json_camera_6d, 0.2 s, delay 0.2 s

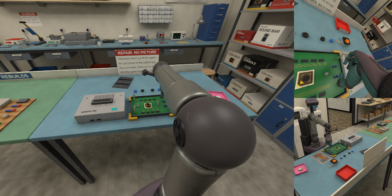R 108 -16 676, 2 81 59, 48 -53 70, 18, tips 17 23 106, 17 69 107, 6 43 74, -9 40 65, -22 39 59. Base. Head -24 37. Camera 1341, 0 -80 -60
{"arm": {"position": [0.108, -0.016, 0.676], "rotation": [-0.875, -0.275, 0.400, 0.485, -0.526, 0.699], "gripper": 0.018, "thumb": [0.017, 0.023, 0.106], "index": [0.017, 0.069, 0.107], "middle": [0.006, 0.043, 0.074], "ring": [-0.009, 0.040, 0.065], "little": [-0.022, 0.039, 0.059]}, "base": [0.000, 0.000, 0.000], "head": [-0.419, 0.649]}

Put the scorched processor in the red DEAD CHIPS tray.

{"arm": {"position": [0.013, 0.025, 0.690], "rotation": [-0.996, 0.054, -0.071, -0.089, -0.604, 0.792], "gripper": 0.017, "thumb": [0.017, 0.024, 0.107], "index": [0.017, 0.069, 0.108], "middle": [0.006, 0.043, 0.075], "ring": [-0.009, 0.040, 0.066], "little": [-0.021, 0.039, 0.059]}, "base": [0.000, 0.000, 0.000], "head": [-0.418, 0.649]}
